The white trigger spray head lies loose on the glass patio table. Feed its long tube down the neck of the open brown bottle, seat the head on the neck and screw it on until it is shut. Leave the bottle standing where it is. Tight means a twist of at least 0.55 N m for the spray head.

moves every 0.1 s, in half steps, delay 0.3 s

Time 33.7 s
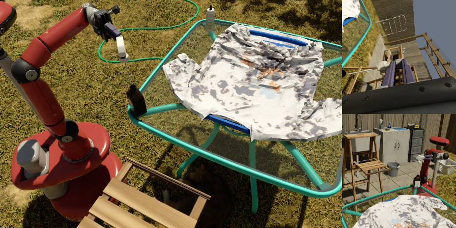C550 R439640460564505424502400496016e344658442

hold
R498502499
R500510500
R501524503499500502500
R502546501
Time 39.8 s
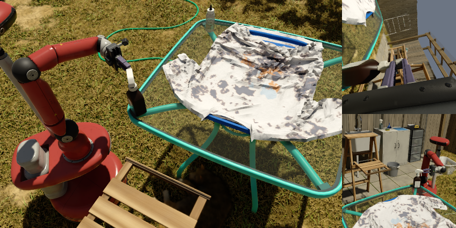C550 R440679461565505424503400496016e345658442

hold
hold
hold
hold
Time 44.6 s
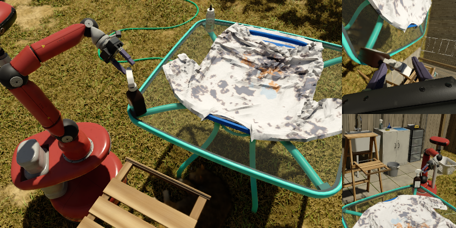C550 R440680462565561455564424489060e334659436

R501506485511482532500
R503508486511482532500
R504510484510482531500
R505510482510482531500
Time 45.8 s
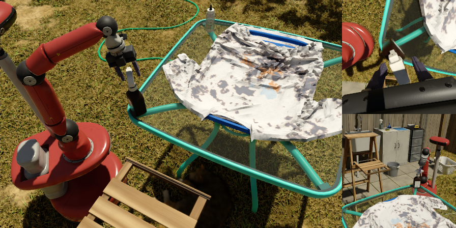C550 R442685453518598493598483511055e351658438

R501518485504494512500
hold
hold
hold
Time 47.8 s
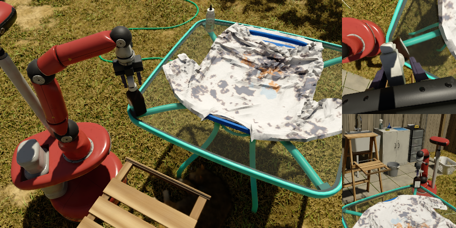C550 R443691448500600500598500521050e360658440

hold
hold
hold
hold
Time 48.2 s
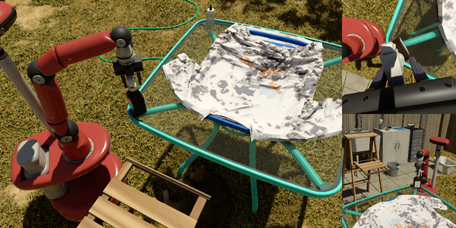C550 R443691448500600500598500521050e360658440

hold
hold
hold
hold
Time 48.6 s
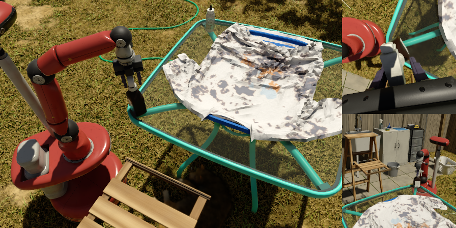C550 R443691448500600500598500521050e360658440

hold
hold
hold
hold
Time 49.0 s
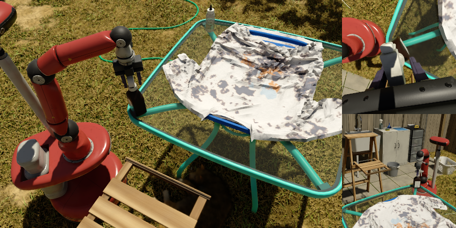C550 R443691448500600500598500521050e360658440

hold
hold
hold
hold
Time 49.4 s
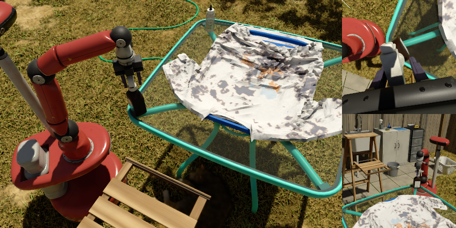C550 R443691448500600500598500521050e360658440

hold
hold
hold
hold
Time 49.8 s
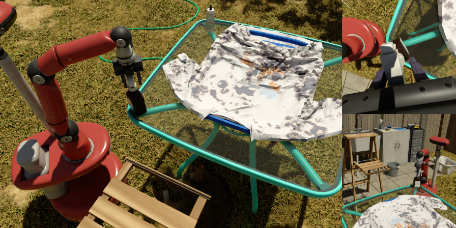C550 R443691448500600500598500521050e360658440

hold
hold
hold
hold
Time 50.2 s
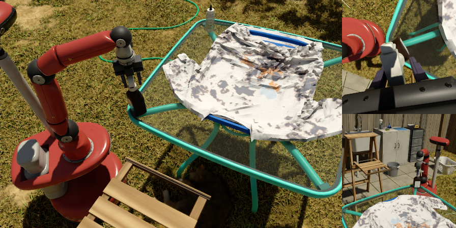C550 R443691448500600500598500521050e360658440

hold
hold
hold
hold
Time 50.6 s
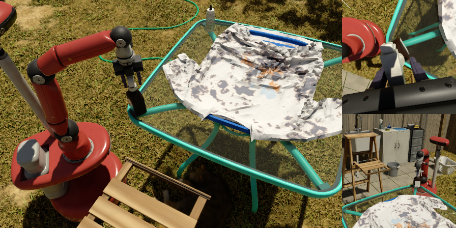C550 R443691448500600500598500521050e360658440

hold
hold
hold
hold
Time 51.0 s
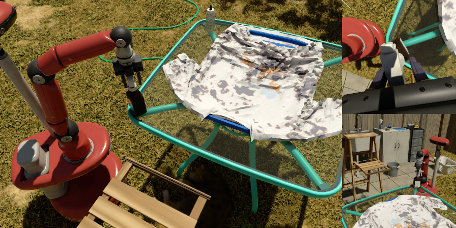C550 R443691448500600500598500521050e360658440

hold
R494498500500500500490
R489498500500500500460
R489498500500500500460
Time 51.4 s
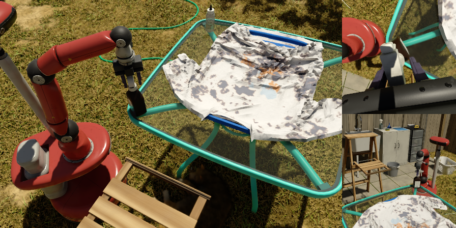C550 R443691448500600500598500521050e360658440

R496498499500500500465
hold
R499500497
R501510498
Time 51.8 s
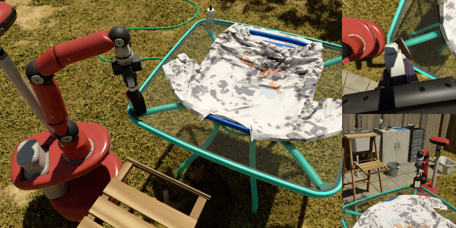C550 R441691449500600500598500521025e359658440

R502522501
R504532501
R506540502500504500500
R506542500500522500500
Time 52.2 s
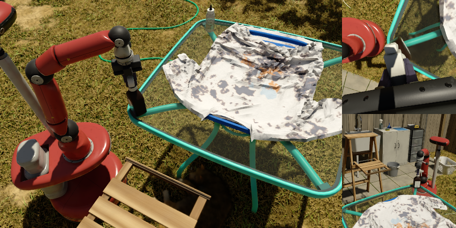C550 R441691449500600500598500521024e359658440

R506542500499546502500
R506542500501578503500
R506542502501602503500
R506542502502614501500
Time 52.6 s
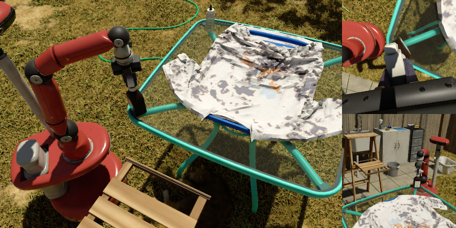C550 R441691449501600500599499511025e359658440

R506542502502616501500
R506542502502616501500
R506542500502616501500
R506542500502616501500
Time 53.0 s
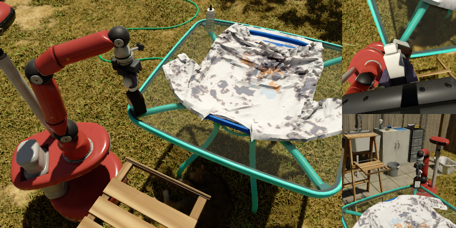C550 R441691449501600500588499453025e359658440

R506542500501618503500
R506542500501616503500
R506542500499616502500
R506542500501616503500
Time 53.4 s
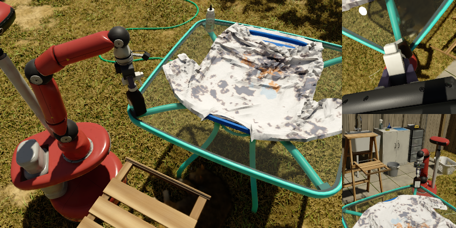C550 R441691449501600500516500401025e359658440

R506542500501618503500
R506542502501616503500
R506542502502616501500
R506542502502616501500
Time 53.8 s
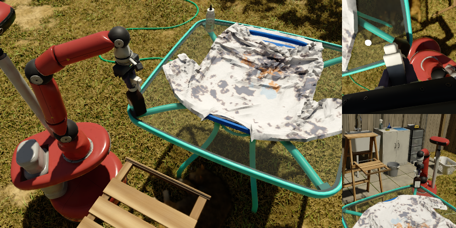C550 R441691449501600500448500415024e359658440

R506542500502610501500
R506542500502572501500
hold
R506542502502506501500
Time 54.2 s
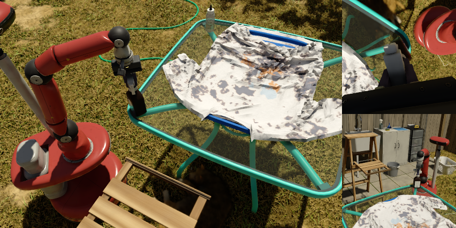C550 R441691449501600499401501490024e359658440

hold
hold
hold
R502520501
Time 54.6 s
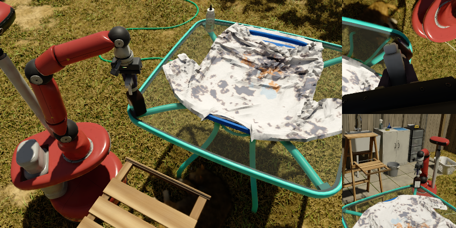C550 R441691449501600499401501511024e359658440

R498504499502500501522
R498500499
hold
R497496497
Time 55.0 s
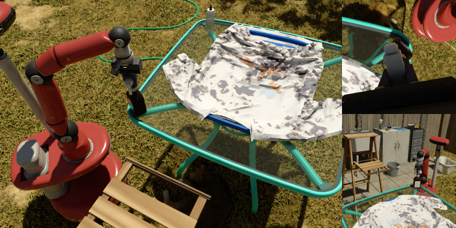C550 R441691449500600499401500511024e359658440

R498498495500500500540
R498498489500500500540
R498498482500494500540
R497498484500458500535
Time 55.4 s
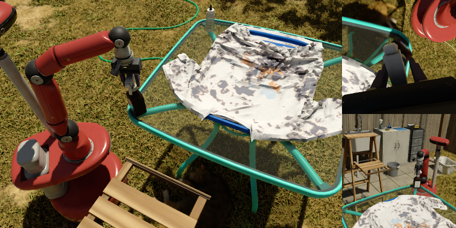C550 R441691449500600500401500511053e358658439

R499498491500416500500
R499498497500394500500
R498500499500390500500
R498500499500390500500
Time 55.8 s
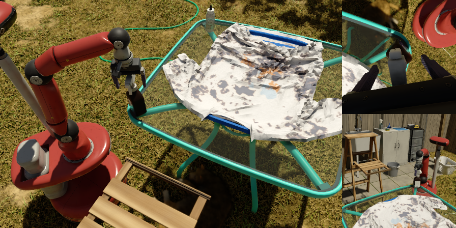C550 R441691446500600500400500492109e358658439

R499500497500392500500
R499500497500390500500
R498500499500390500500
R498500499500390500500
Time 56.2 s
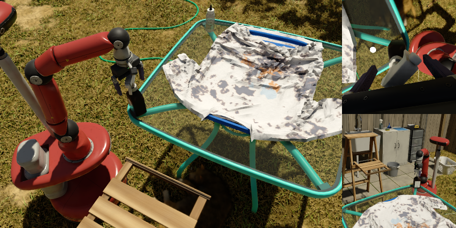C550 R441691446500600500435500424110e358658439

R499500497500390500500
R499500497500390500500
R499500497500390500475
R498500499500390500500
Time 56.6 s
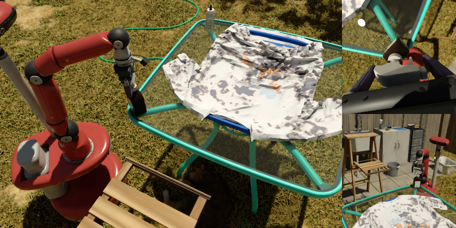C550 R441691446500600500508500400110e358658439

R498500499500390500460
R498498499500390500500
R498498499500398500469
R500500506500434500500
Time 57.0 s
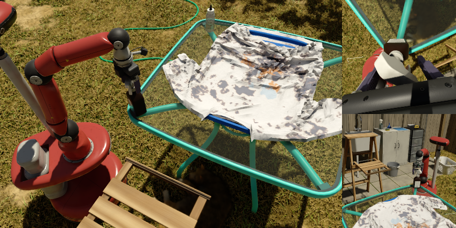C550 R441691446500600500576500435079e358658439

R501500515500474500500
hold
R499498504
hold
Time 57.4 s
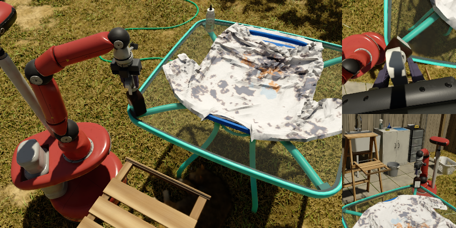C550 R441691447500600500599500488040e358658439

R499500497500500500460
R499500497
hold
hold
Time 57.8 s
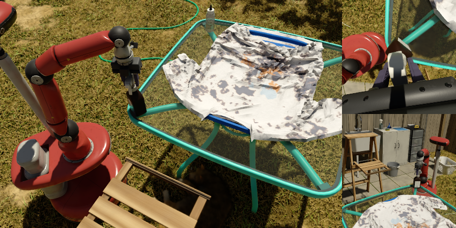C550 R441691449500600500599500488040e359658439

R500504500
R502516501
R504526501
R506536502
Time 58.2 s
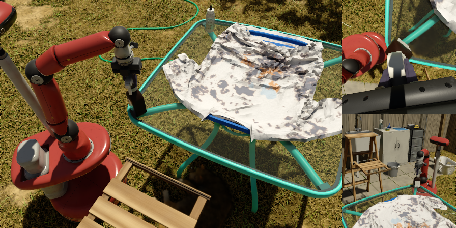C550 R441691449500600500599500488024e359658440

R506542502500512500500
R507542503500530500500
R507542503502556501500
R506542502502582501500
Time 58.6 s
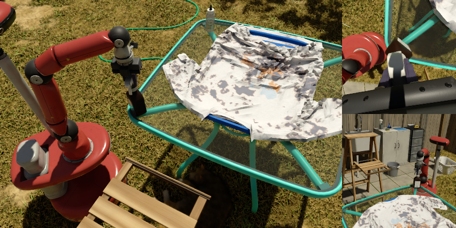C550 R441691449501600500599499488024e359658440

R506542502502600501500
R506542502502606501500
R506542502502606501500
R506542500502606501500
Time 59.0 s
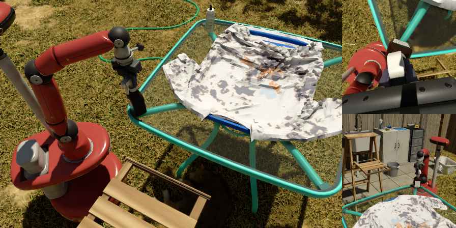C550 R441691449501600500584499446025e359658440

R506542500501606503500
R506542500501606503500
R506542500501606503500
R506542500501604503500
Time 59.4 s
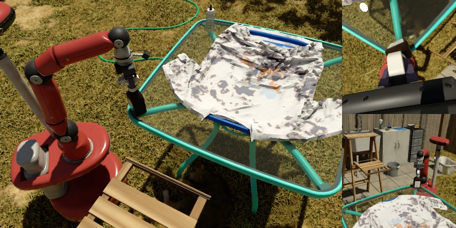C550 R441691449501600500526500403025e359658440

R506542500501604503500
R506542500501606503500
R506542500501606503500
R506542500502606501500
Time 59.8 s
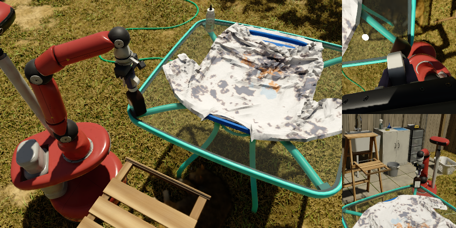C550 R441691449501600500455500411024e359658440

R506542500502606501500
R506542500502606501500
R506542500502584501500
R506542500502544501500
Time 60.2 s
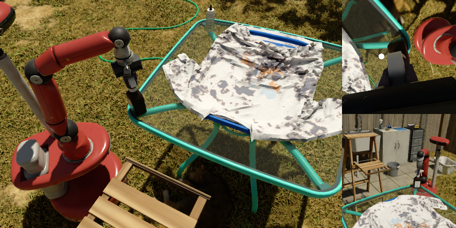C550 R441692449501600500406501465024e359658440

hold
hold
hold
R502520501
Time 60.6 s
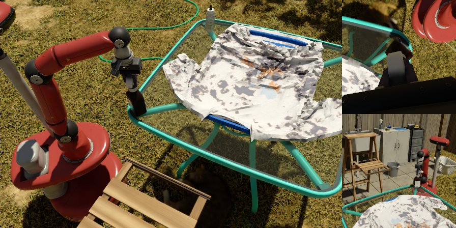C550 R441692449501600499401501511024e359658440

R498504499502502501522
R498500499
hold
hold
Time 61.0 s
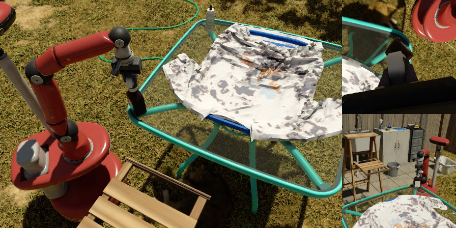C550 R441692449500600499401500511024e359658440

R498498499500500500540
R500498506500500500540
R501496515500492500540
R499498513500456500535
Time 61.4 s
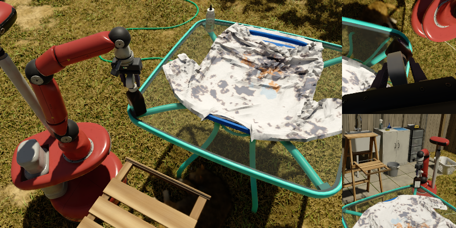C550 R441692449500600500401500512053e358658439

R499500504500416500500
R499500497500396500500
R499500497502392501500
R499500497502390501500
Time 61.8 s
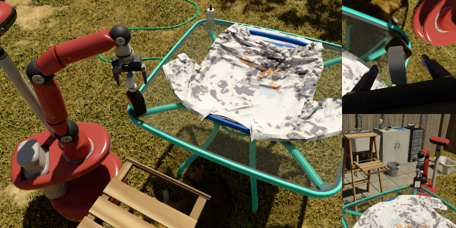C550 R442691451500600499400500491110e359658440

R499500497500390500500
R499500497500390500500
R498500499500390500500
R499500497500390500500
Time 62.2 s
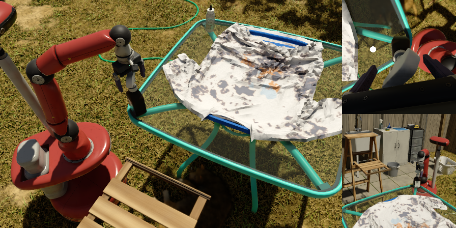C550 R442691451500600500435500424110e359658440

R499500497501390498500
R499500497500390500500
R498498499500390500475
R498498499500390500500
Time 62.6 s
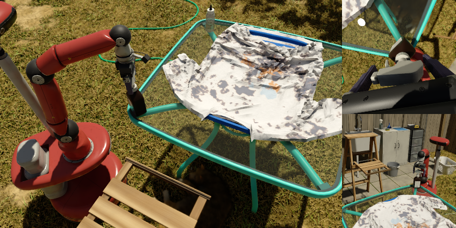C550 R442691451500600500508500400110e359658440

R498500499500390500460
R499500497500390500473
R500500496500398500467
R498498489500434500500
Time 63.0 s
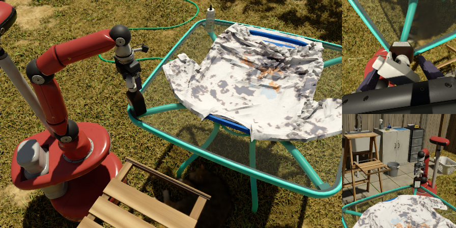C550 R442691451500600500576500435080e359658440

R496500481
R496500483501496498500
hold
hold
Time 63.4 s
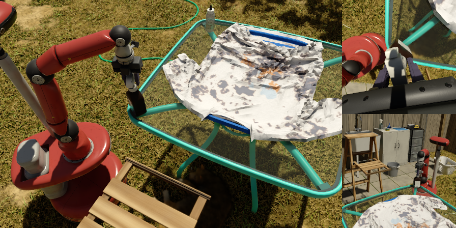C550 R442691450500600500599500488040e359658440

R500498500500500500460
hold
hold
hold
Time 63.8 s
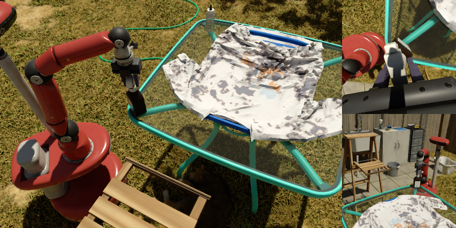C550 R441691449500600500599500489040e358658439

R499502497
R501510498
R503522499
R504532500
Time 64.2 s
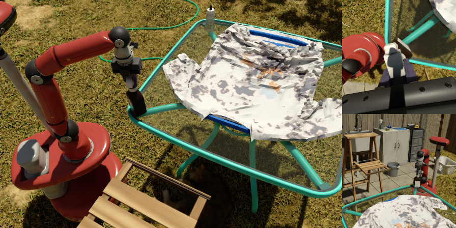C550 R441691449500600500599500489025e358658439

R506540500499504502500
R506542500499522502500
R506544500500546500500
R506544500499576502500
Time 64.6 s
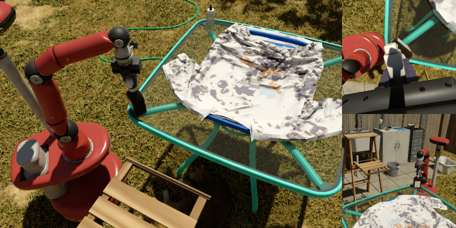C550 R441691449501600500599499489024e359658439

R506544500501598503500
R506544500502610501500
R506544500502612501500
R506544500501612503500
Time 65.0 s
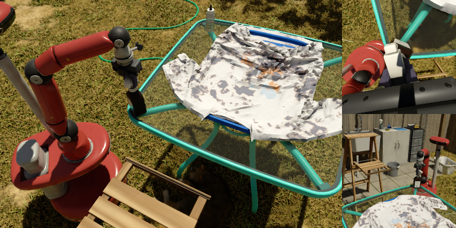C550 R441691449501600500588499452024e359658440

R506544500501614503500
R506544500501614503500
R506542500501612503500
R506542500501612503500
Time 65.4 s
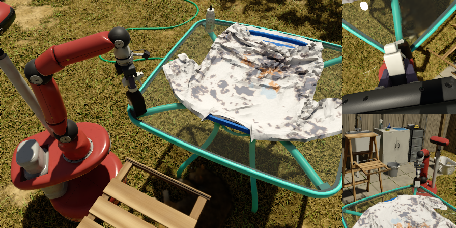C550 R441691449501600500528500404025e359658440

R506544502501606503500
R506548502501568503500
R506554502501534503500
R506554500501538503500
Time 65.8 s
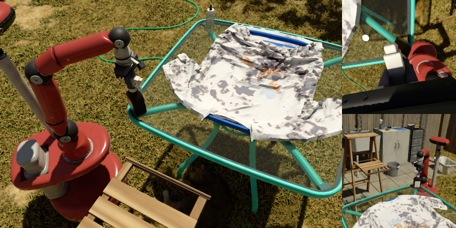C550 R441692449501600500452500412024e359658440

R507552503501562503500
R506550502501572503500
R506550502501566503500
R506548500501544503500
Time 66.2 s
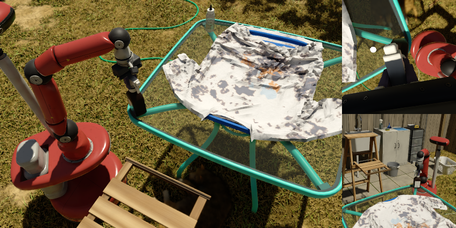C550 R441692449501600500425501434025e359658440

hold
hold
hold
hold
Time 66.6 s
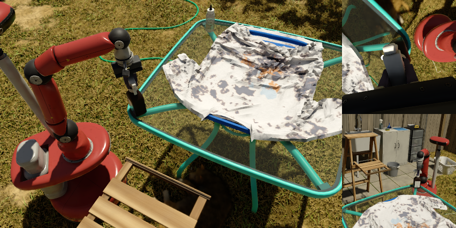C550 R441693449501600500407501464025e359658440

hold
hold
hold
hold
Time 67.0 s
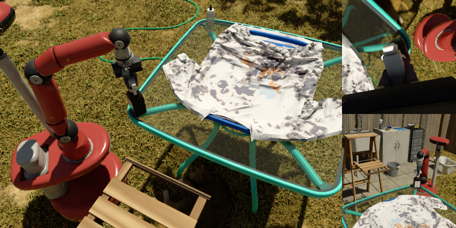C550 R441693449501600500407501465025e359658440

hold
hold
hold
hold
